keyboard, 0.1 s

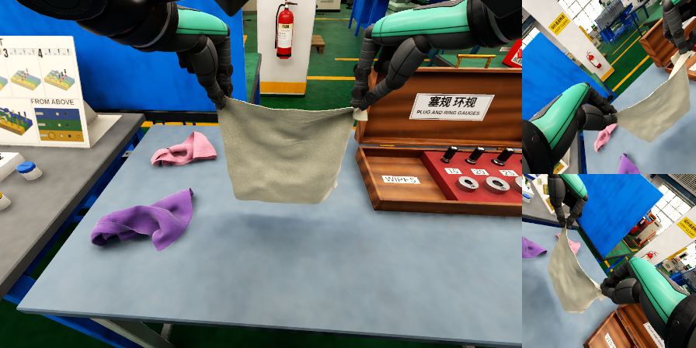R 144 151 307, -13 97 22, -50 -26 83, 0, tips 16 43 124, 24 49 125, 7 45 124, -10 43 56, -22 41 51. L -60 152 325, 8 96 25, -31 26 -91, 0, tips 15 -38 126, 23 -49 125, 5 -44 123, -10 -43 56, -22 -42 51. Base. Head 4 36. Camera 444, -1 70 72, 100 1 0

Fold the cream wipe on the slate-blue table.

R> d1 f5 w3 L> f5 w3
